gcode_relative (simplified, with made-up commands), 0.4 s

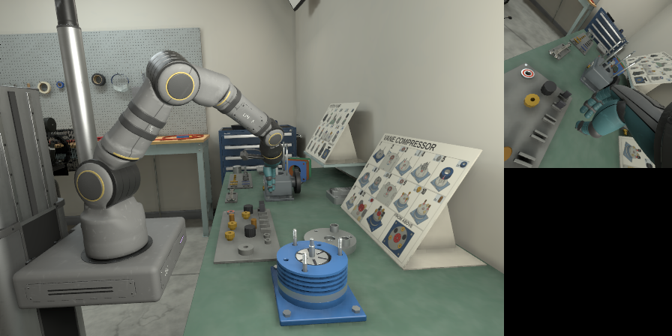R 435 285 114, 1 0 -100, 17 99 0, 14, tips 12 26 104, 20 52 105, 6 52 106. Base. Camera 363 -629 368, 2 98 -20, 100 -2 -4

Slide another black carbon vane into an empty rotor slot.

G91 G1 X-15.4 Y25.4 Z-40.0 A-0.2 B0.5 C5.7 S14.5
